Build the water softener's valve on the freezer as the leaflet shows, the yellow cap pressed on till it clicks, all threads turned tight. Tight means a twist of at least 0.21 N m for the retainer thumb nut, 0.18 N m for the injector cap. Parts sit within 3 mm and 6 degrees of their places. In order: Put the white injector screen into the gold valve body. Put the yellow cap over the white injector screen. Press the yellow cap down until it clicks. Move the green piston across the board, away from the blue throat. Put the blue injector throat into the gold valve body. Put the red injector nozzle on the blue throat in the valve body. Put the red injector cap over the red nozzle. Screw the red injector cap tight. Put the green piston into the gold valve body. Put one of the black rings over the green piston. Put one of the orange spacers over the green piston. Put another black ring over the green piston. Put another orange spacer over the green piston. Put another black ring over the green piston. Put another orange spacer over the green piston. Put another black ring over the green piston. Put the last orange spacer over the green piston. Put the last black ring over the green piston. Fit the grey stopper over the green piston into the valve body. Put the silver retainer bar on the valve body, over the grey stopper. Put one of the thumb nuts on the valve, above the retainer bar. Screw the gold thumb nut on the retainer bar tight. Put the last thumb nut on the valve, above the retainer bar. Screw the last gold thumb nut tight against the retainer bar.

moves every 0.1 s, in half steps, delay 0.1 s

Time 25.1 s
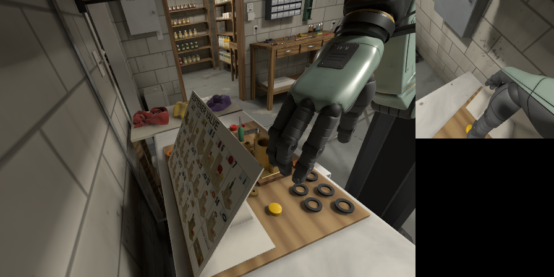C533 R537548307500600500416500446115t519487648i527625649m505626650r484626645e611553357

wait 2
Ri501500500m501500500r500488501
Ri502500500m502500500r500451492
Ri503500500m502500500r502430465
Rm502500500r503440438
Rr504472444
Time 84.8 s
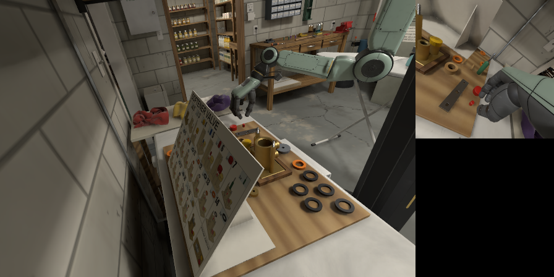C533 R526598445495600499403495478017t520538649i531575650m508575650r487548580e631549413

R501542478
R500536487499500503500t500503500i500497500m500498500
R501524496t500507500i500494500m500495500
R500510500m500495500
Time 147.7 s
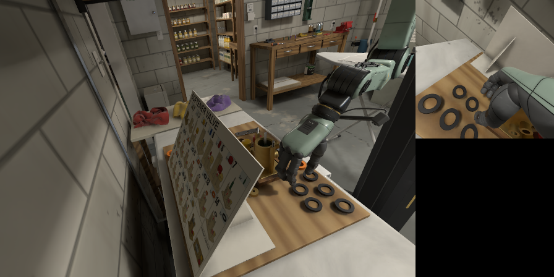C533 R549597343497600498408497462048t519523649i530590650m508590650r486549580e643549413

R502524487502500499500
R504532486
R502532487
R501528491
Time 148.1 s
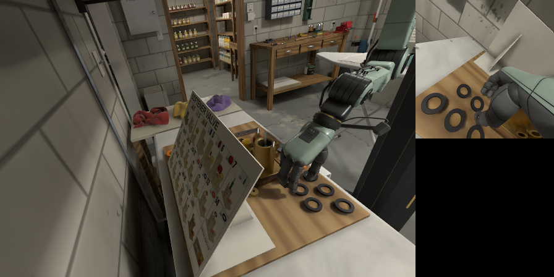C533 R550603340498600500408498462048t519523649i530590650m508590650r486549580e642549413

R501522496t500502500i500497500m500498500
R500514500t500505500i500494500m500495500
R500506500i500494500m500495500
Rt500505500i500494500m500495500
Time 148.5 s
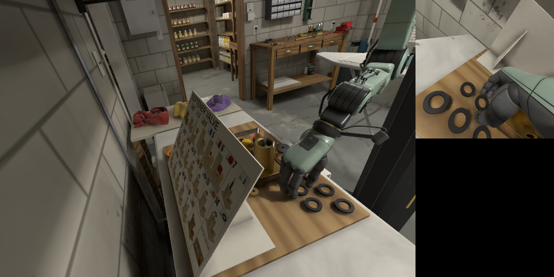C533 R550607339498600499408498462042t519525649i530586650m508587650r486549580e642549412

Rt500505500i500494500m500495500
Ri500494500m500495500
Rt500500499i500499500m500495500
Rt500503499i500497499m500499499
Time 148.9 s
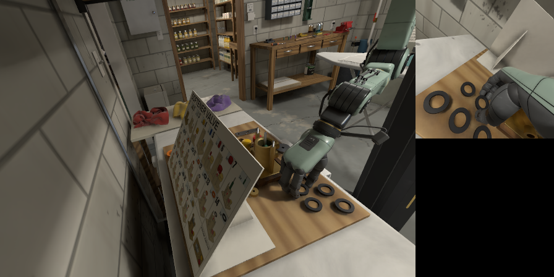C533 R550607339498600499408498461036t519526649i531582651m508581650r486549580e642549412

Rt501507499i500495499m500499499r500500499
Rt501512498i500493498m500498498r500500496
Rt501511499i499495499
Rm500497500r500500496
R500494500i499494499r500500497
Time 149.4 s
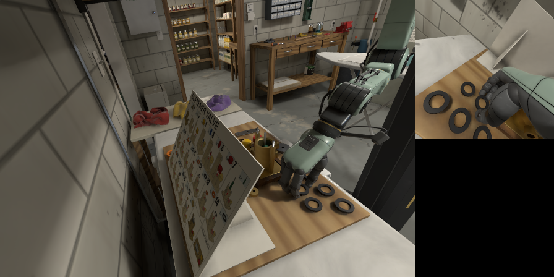C533 R550607339498600499408498461034t519527649i531581650m508581649r486549577e642549412

R500474500r500500497
R500450500t501509498r500501497
R498428501
R497410503m500497498r500501497
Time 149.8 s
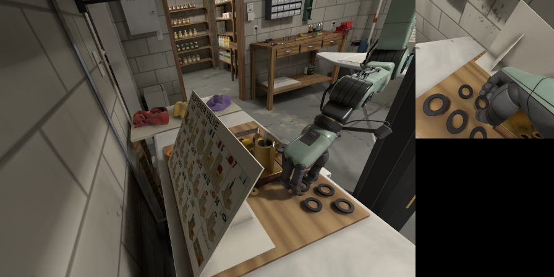C533 R550601339498600499408497461034t519527649i531581651m508581650r486549573e642549413

R491404511t501510498i499493498m500496498r500501497
R483410525t502512498r500501497
R473422543i499492498r500501497
R465434557r500501498
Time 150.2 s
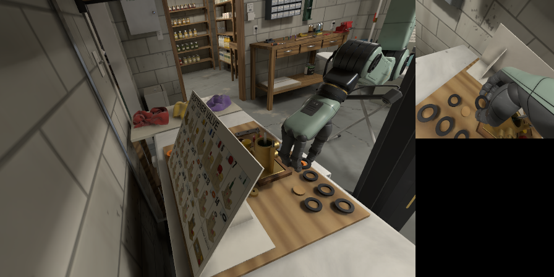C533 R548581342497600499408497461034t519527649i531581650m508581649r486551569e640550410

R456448568
R452462576
R450470576
R453478573
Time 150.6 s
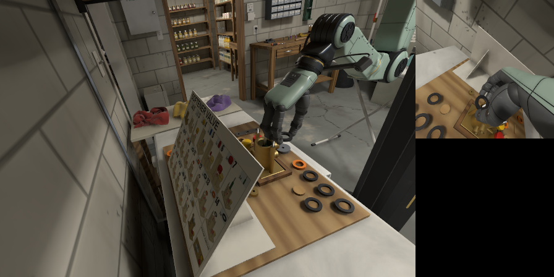C533 R538569357498600499408497461034t519527649i531581650m508581649r486552567e635550408

R467500552
R484524527
R495534510
R501532502
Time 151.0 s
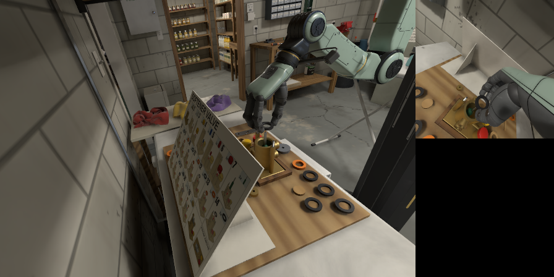C533 R531569368498600499408498461034t519527649i531581650m508581649r486552567e632549407

R501534497
R499538498500500500500
R500536500
R501526502
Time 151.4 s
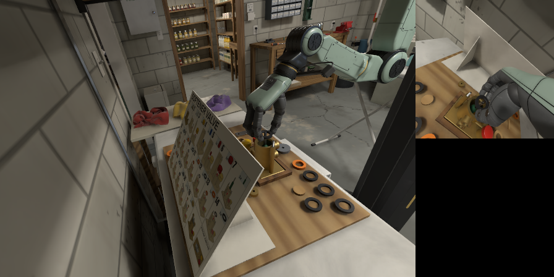C533 R531577368498600499408498461034t519527649i531581650m508581649r486552567e635550408

R502512499
R502502499
R500500500
hold
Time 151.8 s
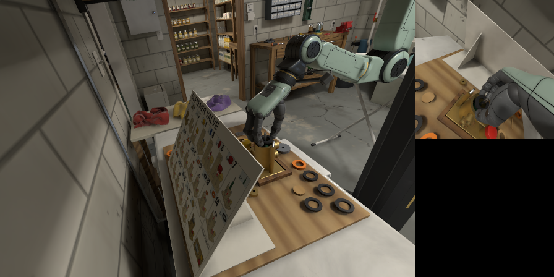C533 R531581369498600499408498461034t519527649i531581650m508581649r486552567e637550409

Rt501509499i499494499m500497500
Rt500503500i500498500m500499500
Rt500499500i500501500m500501500
hold
Ri500501500m500501500
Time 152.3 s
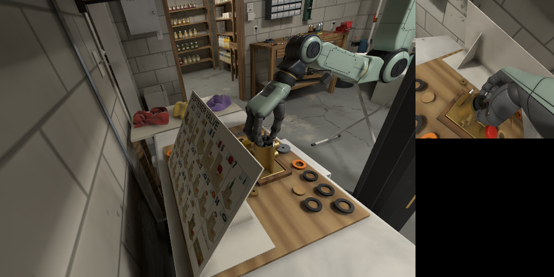C533 R531581369498600499408498461036t519526649i531581651m508581650r486552567e637550409

Rt500499500i500501500m500501500
Rt500497500i500503500m500503500
Rt500495500i500508500m500506500r500499503
Rt501497500r500499506
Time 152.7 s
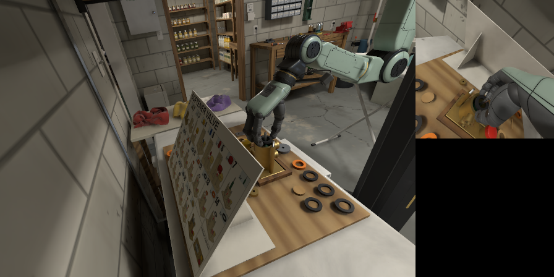C533 R531581369498600499408498461039t519525649i531583651m508583650r486552567e637550409

Rt501500499i499504499m500504500r500499506
Ri499500499r500499507
Rt500502500r500499506
Rr500498505
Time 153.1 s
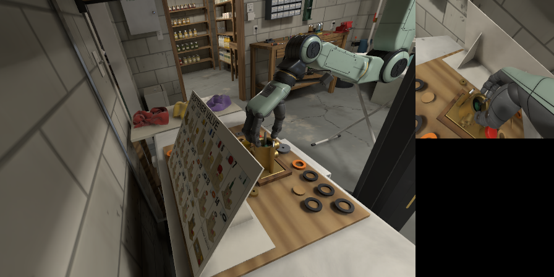C533 R531581369498600499408498461047t520523648i531589650m508588650r486550574e637550409

hold
hold
R498476501
R495452504
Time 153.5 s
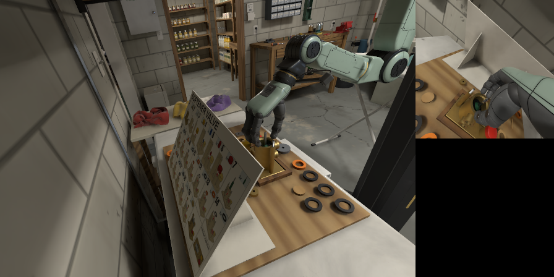C533 R531581369498600499408498461046t520524649i530589650m508589650r486548579e637550409

R479444520
R461450539t500498500i500501500m500502500
R442478554501504497500
R434512561m500501500
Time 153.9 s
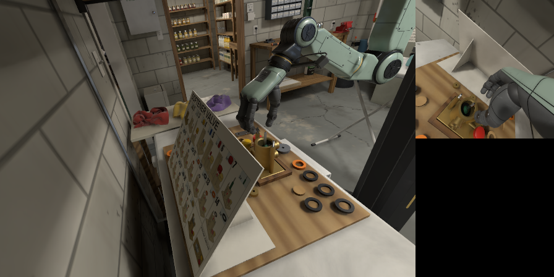C533 R526569373498600499408498461046t520524649i530589650m508589650r486548579e629549407

R433528563500504500500
R434532565500504500500
R433532563
R433532563501504502500
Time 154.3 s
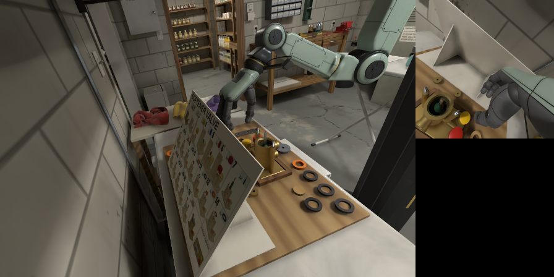C533 R511574387500600499407499464049t520522649i530590650m508590650r486548579e618548408

R433532563503504501500
R435532563
R435532563501504502500
R433532563
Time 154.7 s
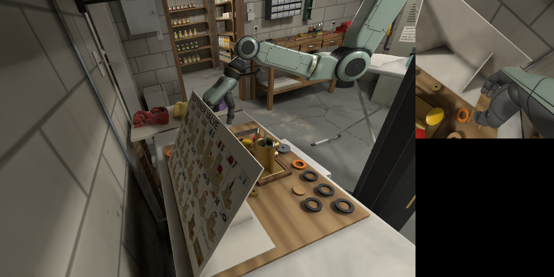C533 R496581401500600500406500466049t520522649i530590650m508590650r486548579e606545411

R433532563503504501500
R434534561
R436536560501504502500
R440536554
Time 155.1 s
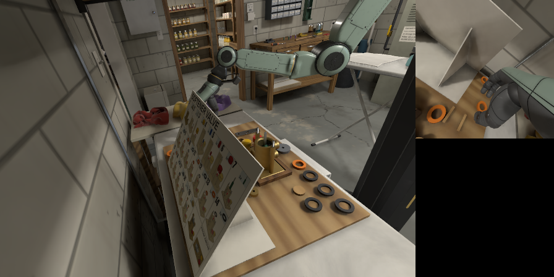C533 R481589415500600500405500468049t520522649i530590650m508590650r486548579e593539416

R460538537501502502500
R482538517
R497524503
hold
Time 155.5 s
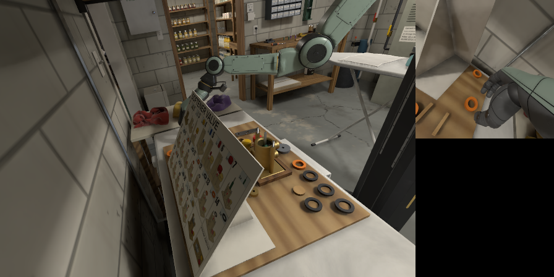C533 R472597424501600499405500470049t520522649i530590650m508590650r486548579e583533421

hold
hold
R500502500
hold
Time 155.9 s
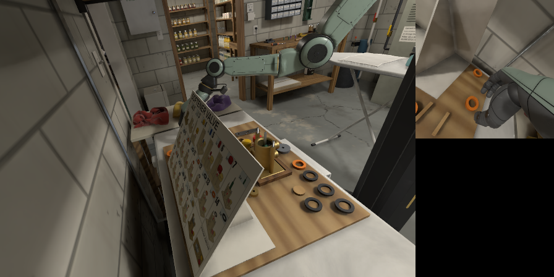C533 R472598424500600500405500470049t520522649i530590650m508590650r486548579e583533420

hold
hold
R500520487
R501540478
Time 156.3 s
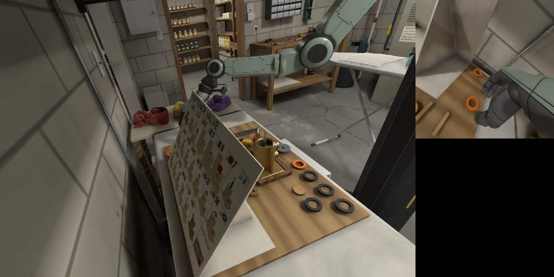C533 R472598423499600500405499470049t520522649i530590650m508590650r486548579e583533420

R500544481
R501536489t500503500i500499500m500498500
R501522496t500506500i500496500m500495500
Rm500495500
